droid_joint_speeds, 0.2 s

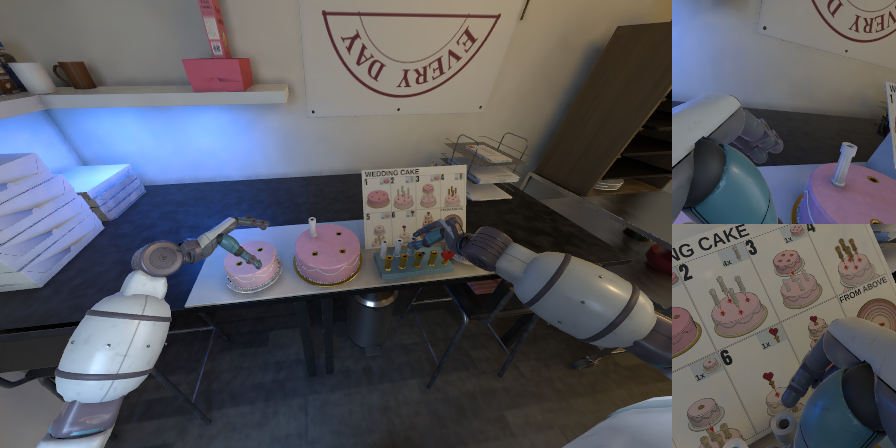R joints 5 64 7 119 28 -45 103, 658 -472 960, 55 48 -68, 65 -76 -1, 25, tips 22 26 153, 22 90 155, 9 54 92. L joints 48 24 -19 101 69 -55 17, 753 33 1006, -2 -78 -63, -93 25 -28, 119, tips 21 14 152, 30 -130 154, 6 -130 154. Torso joints 493. Base. Head -18 37. Camera 189 -27 1473, 75 -25 -61, -32 -95 0

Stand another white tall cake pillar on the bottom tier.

[0.00, 0.00, 0.00, 0.00, 0.00, 0.00, 0.00, 0.84, 0.000, 0.010, 0.000, 0.004, -0.013, 0.000, 0.000, 0.000, 0.000, 0.00, 0.00, 0.00, 0.00, 0.00, 0.00, 0.00, 0.00, 0.000, 0.000, 0.000, 0.000, 0.000, 0.000, 0.000, 0.000, 0.000, 0.000, 0.000, 0.000, 0.00, 0.00, 0.00]
